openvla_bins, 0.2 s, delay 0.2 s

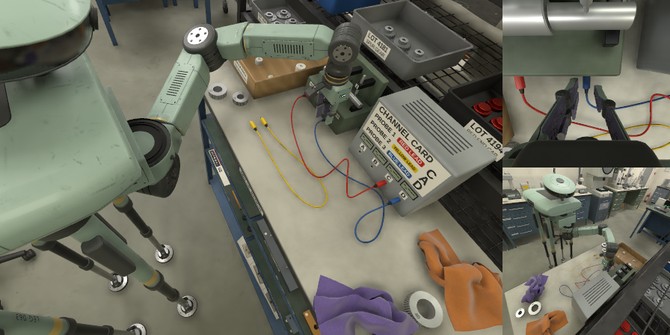R 230 -162 827, 6 49 87, 40 78 -47, 27. Base. Camera 651, 6 -55 -84

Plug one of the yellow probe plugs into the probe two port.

106 121 113 136 122 76 57 128 128 128
